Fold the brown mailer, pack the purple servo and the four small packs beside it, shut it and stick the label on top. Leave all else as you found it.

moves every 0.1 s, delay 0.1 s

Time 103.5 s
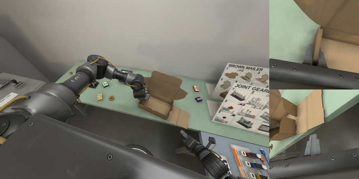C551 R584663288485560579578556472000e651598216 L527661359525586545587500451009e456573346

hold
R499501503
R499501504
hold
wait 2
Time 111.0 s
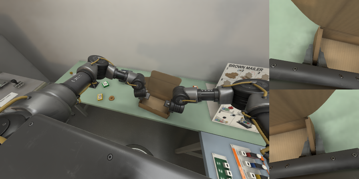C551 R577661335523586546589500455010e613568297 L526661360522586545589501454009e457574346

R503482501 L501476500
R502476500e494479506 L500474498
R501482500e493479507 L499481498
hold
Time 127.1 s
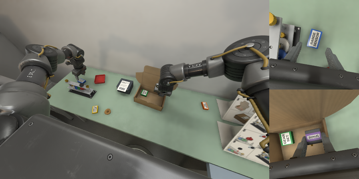C552 R556640351518590540592500460039e588538306 L378647404464592515538500592068e402557338

hold
hold
hold
R500519500 L495520501497503501495
R500537500e503539503 L490539501494505503500
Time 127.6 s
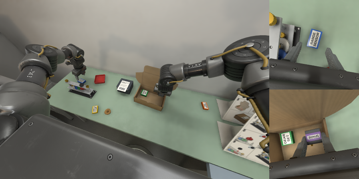C551 R556640351518590540592500460039e587538306 L378647404464592515538500592068e402557338

R501547500 L491545501495505503500
R502542501 L497534503498503501460
R500533500e501532499 L499518501500501500460
R499523498e505530497 L500505499500500500460
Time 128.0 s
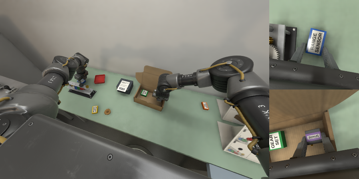C552 R556658351518590540592500460039e587553306 L375663404462592511543507590045e414573340

R500512499e504516498 L500502499500500500490
R500505500500500500511e502506499 L500501500500500501490
L499497500500500500490
L499488500
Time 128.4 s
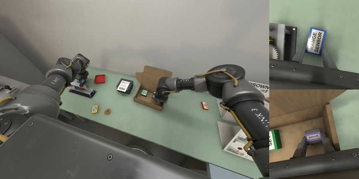C551 R556663351518590540592500460046e588561306 L375663404462592511543507590043e417575341

L500469500
L503453499
L511449496500503500500
R500496499 L522456493499506499500
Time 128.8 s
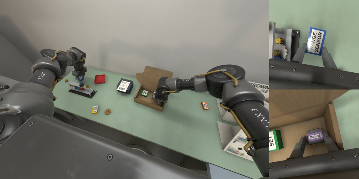C552 R556663351518590540592500460050e589561306 L376650404462592512544507590043e409564341

R500476500 L538467489499510498500
R501454500500500501539 L554477485498514497500
R507445497500503502500 L565484481498517497500e491477494
R517453491499508503500 L571487479498518497500e500480499
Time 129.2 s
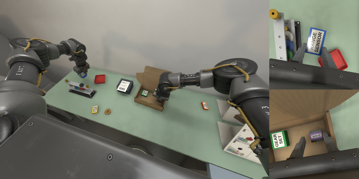C552 R557651351517590540592501460056e591554306 L393637399467593516558506581043e398550336

R535472482497518506500 L574489478497519497500
R552489474495527509500e545487483 L575490478497519497500
R564501471495532510500 L575491478497519497500
R570505472495534510500 L576491478498520496500e523487510
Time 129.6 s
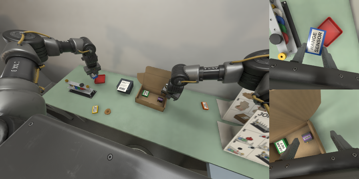C552 R572641343518593532577506436089e604544302 L422633391475594522577506563043e400543337

R572507477495533510500 L575492478498520496500e530485512
R573506482494532509500 L575494478498519497500e535487513
R573506489495531507500 L575497478499519498500e540494514
R573506495495530505500 L574501478500519498500e542497513
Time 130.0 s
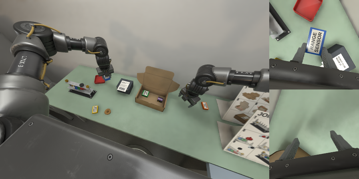C551 R601643334517597517539509408089e626546289 L452629382485596525592503540043e410538342

R574505500495529504500 L573504479501520498500e545500512
R575504504495528503500 L573506479502520498500e550503511
R575504505495528503500 L573508479502519499500e554506509
R571504505496526503500 L573510478503519499500e556508506
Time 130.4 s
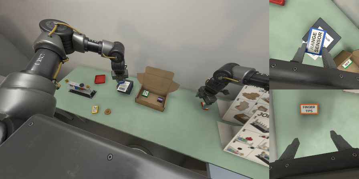C551 R627645334515599505504504400089e635548281 L478631375494595529599501517043e429538347

R545503504498516501500 L572511479503519499500e557508502
R518500502 L573511478503519498500
R500499501 L572510479504519498500
L571510478504519499500
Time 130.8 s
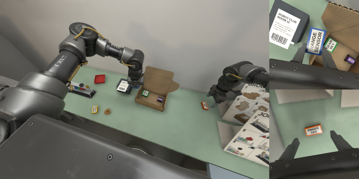C552 R646646335513599497479500402089e634551282 L511635364504594534599500487043e452541347

R499500500500500500500 L573510478504519499500
L568509480503518499500
L545506486502512499500
hold
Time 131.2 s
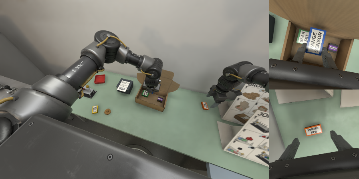C551 R646646335513599497479500402089e634552282 L539640356514592536593500462043e475547343

hold
L497500501500500499500
hold
hold
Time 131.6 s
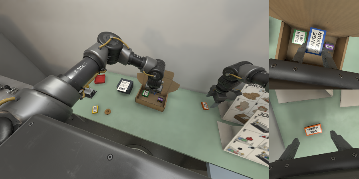C552 R647646335513599497479500402089e634552282 L542640355516592536592500460043e479547342

hold
R502521500500499500494 L504517497
R503541499500498500500 L507535495
R504547498 L506546496
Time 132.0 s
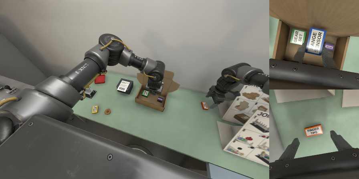C551 R647651336513599497480500402089e634553283 L542644355516592536592500461043e479549342

R504536500500499500460 L504542499
R501519500500499499460 L500534499
R499505499501499499460 L499524499
R499501499500500500490 L499513499
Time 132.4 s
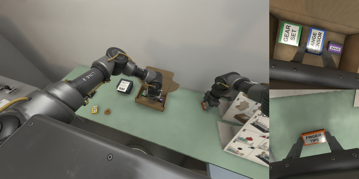C552 R648663335513599497482500402063e630564285 L543660354515592536592500460043e482562340

R500501500500500500490 L500505500500500500512
R501496500500500500490
R501487501
R500468500
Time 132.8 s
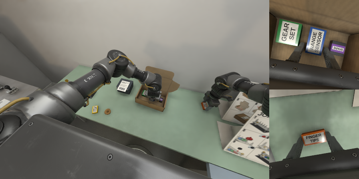C552 R648662335513599497482500402063e630563284 L543663354515592536592500460055e482565339

R496452499500499500500
R486450497500496500500
R474460495500491501500e509468492 L500495499
R456476492499485501500e505475494 L500474500
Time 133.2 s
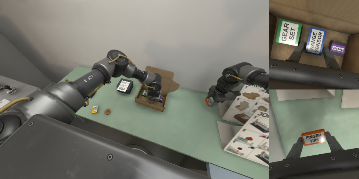C551 R644645335513599499486501401063e635553281 L543662354515592536592500460055e482565340

R440487490499480501500 L499452500500499500529
R428496487499477501500 L490446498499495499500
R424495489500475502500 L479452496496489498500
R421499490499473501500 L458472491493479496500
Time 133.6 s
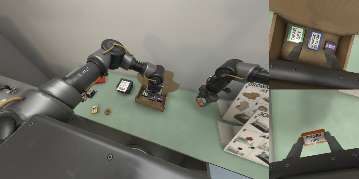C551 R620640331512599502514500401063e636545280 L541645353515592536593499464071e479554342

R421500494499472501500e472497525 L439489487490470494500e453488513
R421501500500470501500e464497529 L425501484488463493500e447488513
R423500506500469500500 L420504483488460494500e443491510
R423500511500468500500 L420505481489458495500e442496507
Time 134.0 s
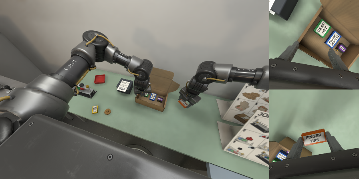C552 R592640329510599505547500412063e625544289 L521640349510595529599489500084e462547347

R424500515501466500500 L419506481490458497500e441492502
R424500520501464500500 L418506481490457498500e439493499
R429500520501466499500 L419506481491457499500e434498494
R453498515501478500500 L419504481492457499500e431501489
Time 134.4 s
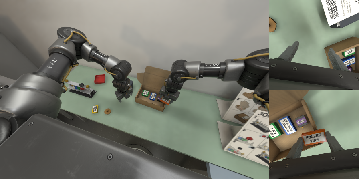C552 R557641336507599510586500449063e603545302 L485643341501598518577488562084e438546348

R481501505 L418507480492457500500e426505482
L421503481494458502500e427501477
L422505480494457504500e430505471
L421504481495457505500e432503465
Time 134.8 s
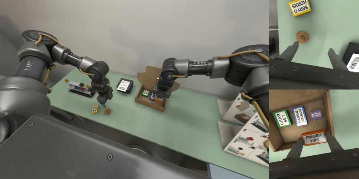C552 R549640338505599512592500461063e593543305 L452644334493600507529495596084e409546342

L424506481496460505500e437504461
L450503488498474503500e460500472
L482501495e485499489
hold
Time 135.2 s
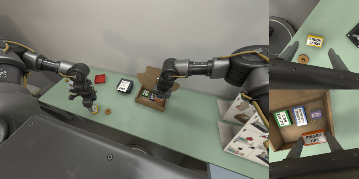C551 R550640339505599512592500461063e595543305 L428646328488599498483500599084e386547328

L503499500500500501500
hold
hold
hold
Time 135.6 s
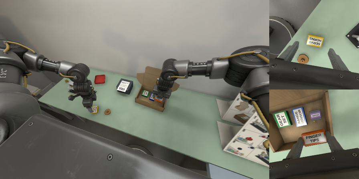C552 R549641338505599512592500461063e593544305 L428647327487599498483500599084e384547328

hold
hold
hold
hold
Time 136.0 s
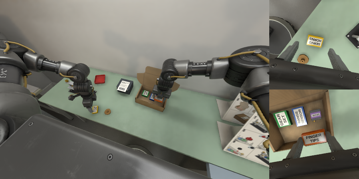C551 R549641339505599512592500461063e593544305 L428647328487599498483500599084e385547328

hold
R500518499 L498522501500500500494
R500537499 L496542501500499500500
R500547500 L496546501e502535500
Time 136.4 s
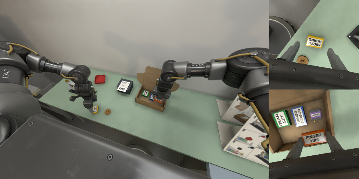C551 R549645339505599512592500461063e593545306 L427652328487599498483500599078e385549329

R500542501 L498535501500499500460e501528499
R500532500 L499519500500500500460
R500523499501500500500 L500506499501500500460
R500513499 L500501499501500500490
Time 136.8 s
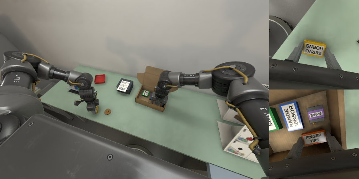C552 R549660338505599512592500461063e591557306 L427663328487599497482500598058e386559328

R500505500500500500512 L500501499500500500490
L500496500500500499490
L500487500
L500468500
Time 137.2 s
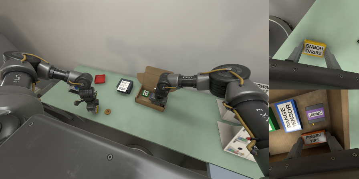C552 R549662338505599512592500461063e590560306 L427662328487599498482500598058e386559328

L503453500500502500500
L513453502499508500500
R500496500 L525460505498516499500
R500477500 L544475510498527498500e541473528
